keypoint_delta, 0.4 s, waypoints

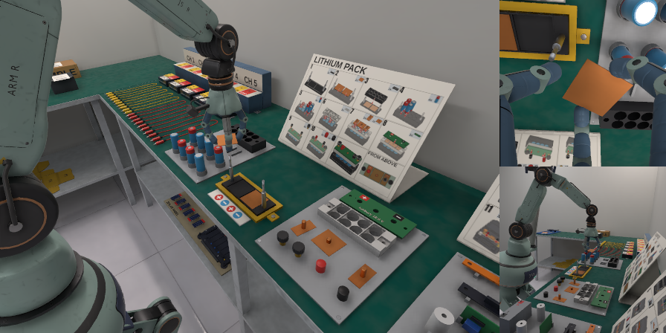R -80 376 673, 0 100 0, -18 0 98, 55, tips 0 -32 145, 33 18 146, -33 17 146. Base. Camera 490, -3 57 82, 100 5 0

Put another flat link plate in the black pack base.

R534503428522499524481500475t500500500i496499499m503500499 B500500500
